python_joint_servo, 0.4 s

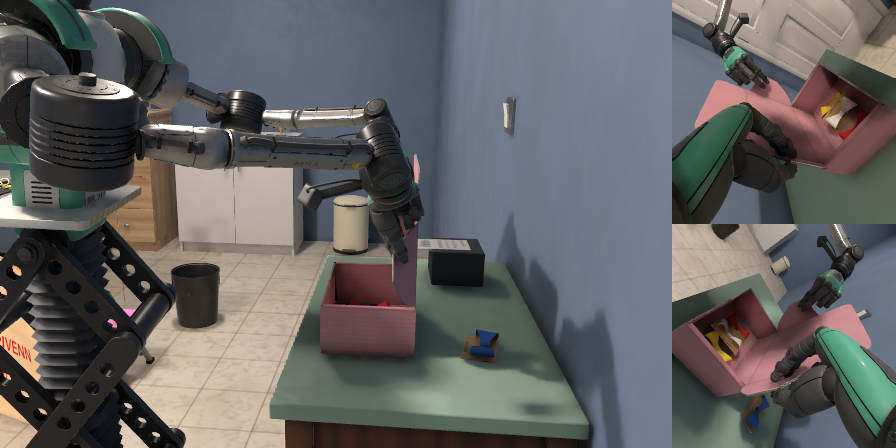R joints 69 55 -75 86 123 -51 -90, 538 -156 188, 34 23 -91, -11 97 21, 8, tips 14 32 124, 23 48 124, 7 63 125, -10 40 63, -21 39 57. L joints 59 41 -56 76 109 -66 -92, 556 120 188, 32 -27 -91, 24 95 -20, 5, tips 14 -33 124, 22 -48 124, 7 -58 126, -10 -40 61, -21 -40 55. Torso joints 336. Base. Camera 441 -1029 450, 0 97 -25, 100 0 1
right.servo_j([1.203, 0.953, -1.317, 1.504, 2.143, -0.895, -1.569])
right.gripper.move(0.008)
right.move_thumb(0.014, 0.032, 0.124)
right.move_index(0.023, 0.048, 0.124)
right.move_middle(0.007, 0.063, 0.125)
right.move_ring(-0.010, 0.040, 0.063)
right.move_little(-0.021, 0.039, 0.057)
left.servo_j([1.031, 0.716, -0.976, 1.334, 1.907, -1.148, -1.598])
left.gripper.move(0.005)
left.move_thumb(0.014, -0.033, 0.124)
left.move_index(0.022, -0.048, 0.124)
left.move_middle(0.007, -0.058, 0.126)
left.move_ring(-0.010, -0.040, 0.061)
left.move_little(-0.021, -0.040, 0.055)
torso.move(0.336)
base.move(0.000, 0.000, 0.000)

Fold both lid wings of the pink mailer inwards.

right.servo_j([1.244, 1.111, -1.496, 1.831, 1.848, -0.361, -0.821])
right.gripper.move(0.000)
right.move_thumb(0.017, 0.041, 0.121)
right.move_index(0.022, 0.047, 0.123)
right.move_middle(0.006, 0.055, 0.122)
right.move_ring(-0.010, 0.040, 0.059)
right.move_little(-0.021, 0.040, 0.053)
left.servo_j([0.888, 0.897, -0.995, 1.694, 1.723, -0.666, -0.939])
left.gripper.move(0.000)
left.move_thumb(0.016, -0.044, 0.121)
left.move_index(0.022, -0.047, 0.124)
left.move_middle(0.006, -0.049, 0.122)
left.move_ring(-0.010, -0.041, 0.057)
left.move_little(-0.021, -0.041, 0.052)
torso.move(0.334)
